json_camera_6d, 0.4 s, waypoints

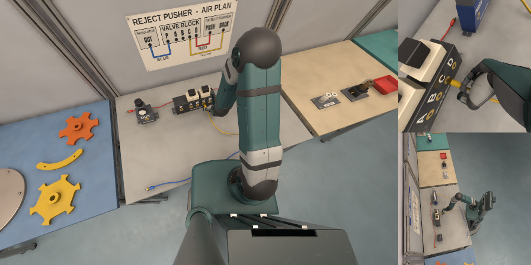R 43 -145 885, -69 -5 73, 73 -7 68, 0, tips 18 37 107, 19 51 108, 7 46 63. Base. Head 0 64. Camera 1628, 0 -44 -90
{"arm": {"position": [0.043, -0.145, 0.885], "rotation": [-0.016, -0.996, -0.087, 0.728, -0.071, 0.682], "gripper": 0.000, "thumb": [0.018, 0.037, 0.107], "index": [0.019, 0.051, 0.108], "middle": [0.007, 0.046, 0.063]}, "base": [0.000, 0.000, 0.000], "head": [0.003, 1.117]}

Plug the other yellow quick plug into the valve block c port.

{"arm": {"position": [0.039, -0.154, 0.890], "rotation": [-0.027, -0.995, -0.100, 0.726, -0.088, 0.682], "gripper": 0.000, "thumb": [0.020, 0.055, 0.096], "index": [0.023, 0.035, 0.096], "middle": [0.007, 0.045, 0.062]}, "base": [0.000, 0.000, 0.001], "head": [0.002, 1.116]}
